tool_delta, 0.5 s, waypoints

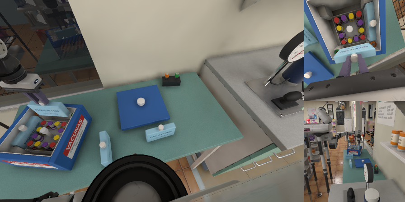R -431 407 321, 1 100 0, -100 1 8, 21. Base. Head -16 52. Camera 597, 0 79 62, 100 0 0

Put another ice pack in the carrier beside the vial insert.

R497501555500500500488 B499500500
